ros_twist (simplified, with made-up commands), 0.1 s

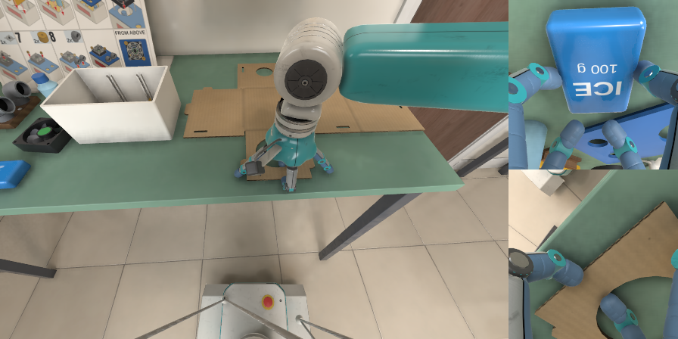R 371 -57 1, 1 1 -100, 100 5 1, 24, tips 0 -19 111, 88 0 115, 0 18 112, -90 0 114. L 442 651 38, 20 28 -94, -96 -12 -24, 55, tips 0 48 123, 40 0 123, 0 -20 119, -20 0 119. Base. Head 0 54. Camera 149 0 323, 58 0 -81, 0 -100 0

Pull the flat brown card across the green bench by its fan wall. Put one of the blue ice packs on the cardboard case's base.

right_twist: {linear: {x: -0.135, y: -0.010, z: 0.000}, angular: {x: 0.00, y: 0.00, z: 0.00}}
right_gripper: {position: 0.009}
right_thumb: {thumb_x: 0.000, thumb_y: 0.000, thumb_z: 0.000}
right_index: {index_x: 0.000, index_y: 0.000, index_z: 0.000}
right_middle: {middle_x: 0.000, middle_y: 0.000, middle_z: 0.000}
right_ring: {ring_x: 0.015, ring_y: 0.000, ring_z: 0.006}
left_twist: {linear: {x: -0.007, y: -0.049, z: 0.142}, angular: {x: 0.00, y: 0.01, z: -0.17}}
left_gripper: {position: 0.039}
left_thumb: {thumb_x: 0.000, thumb_y: 0.000, thumb_z: 0.000}
left_index: {index_x: 0.000, index_y: 0.000, index_z: 0.000}
left_middle: {middle_x: 0.000, middle_y: 0.000, middle_z: 0.000}
left_ring: {ring_x: 0.000, ring_y: 0.000, ring_z: 0.000}
cmd_vel: {linear: {x: 0.000, y: 0.000}, angular: {z: 0.00}}
head: {pan: 0.00, tilt: 0.00}
